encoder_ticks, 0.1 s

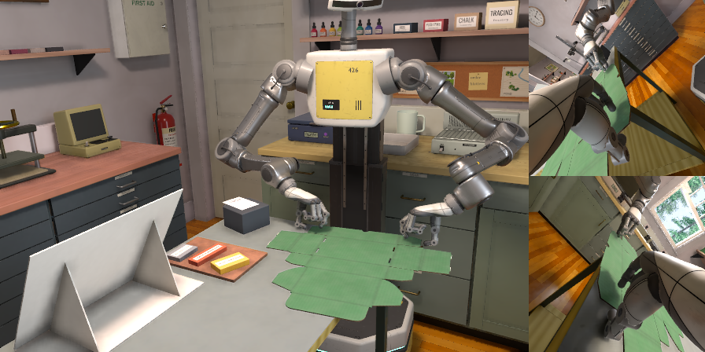R joints 22 36 -58 118 41 -42 -22, 481 -3 10, 27 22 -94, 7 97 24, 27, tips 15 21 122, 17 81 123, 7 47 80, -11 44 71. L joints 1 57 -17 109 101 -59 -84, 466 323 6, 24 -24 -94, 2 97 -25, 28, tips 15 -20 122, 17 -81 124, 7 -47 80, -11 -43 71. Torso joints 801. Base. Camera 1818 476 637, -86 -42 -30, -42 91 -5
2302,2462,1387,3390,2509,1570,1803,27,15,21,122,17,81,123,7,47,80,-11,44,71,2061,2698,1854,3290,3196,1382,1096,28,15,-20,122,17,-81,124,7,-47,80,-11,-43,71,801,0,0,2048

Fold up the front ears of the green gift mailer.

2303,2456,1385,3387,2505,1568,1806,28,14,20,122,17,81,123,7,46,80,-11,44,72,2063,2696,1851,3294,3190,1385,1102,28,15,-20,123,17,-82,124,7,-47,81,-11,-43,72,801,0,0,2048
